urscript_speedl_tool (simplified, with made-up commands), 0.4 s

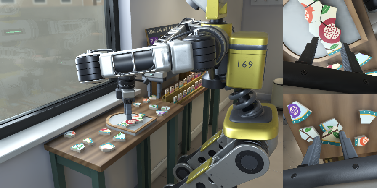R 53 417 1223, 0 100 1, -87 0 50, 38. L -67 430 1019, -1 100 4, 20 4 -98, 47. Base. Camera 488, -1 32 95, 100 3 0

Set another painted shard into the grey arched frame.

right: speedl(in_tool([0.244, -0.085, 0.004, 0.00, 0.00, 1.71]), a=5)
right: rq_move(179)
left: speedl(in_tool([-0.139, 0.048, 0.003, -0.09, 0.01, 0.52]), a=5)
left: rq_move(147)
set_base([0.000, 0.000, 0.000])
